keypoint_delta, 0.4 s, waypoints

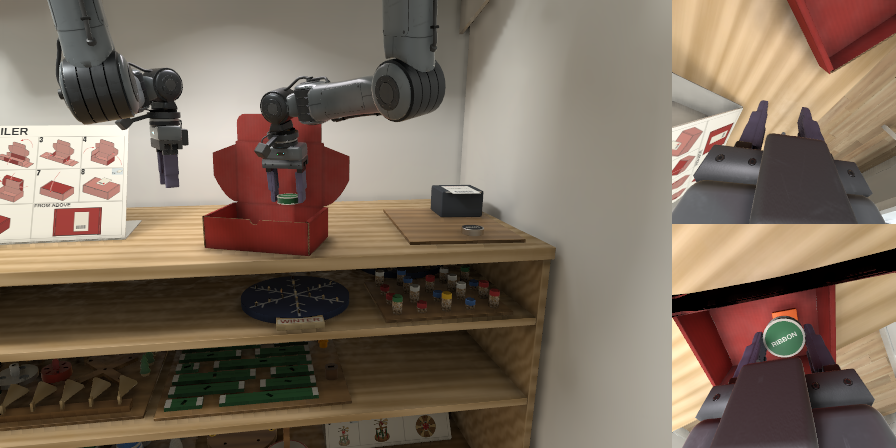R -111 213 1120, 5 98 17, 97 0 -24, 55. L -378 173 1095, 0 100 0, 52 0 -86, 45. Base. Camera 324, 0 24 97, 100 0 0

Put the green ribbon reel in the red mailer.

R430520530504500499496500501 L499500500501500502500499502 B500500500
